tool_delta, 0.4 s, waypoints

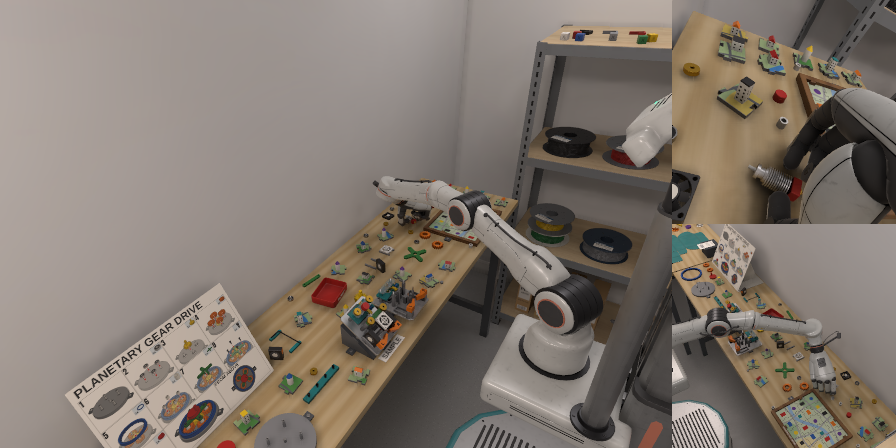R 249 1000 1548, 1 98 19, 87 -10 48, 15, tips 24 41 154, 24 92 156, 9 62 105, -14 57 94, -30 56 85. Base. Camera 1004, -4 54 84, 100 8 0

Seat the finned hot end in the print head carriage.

R500499505500501500501t500500500i500500500m500500500r500500500l501500500
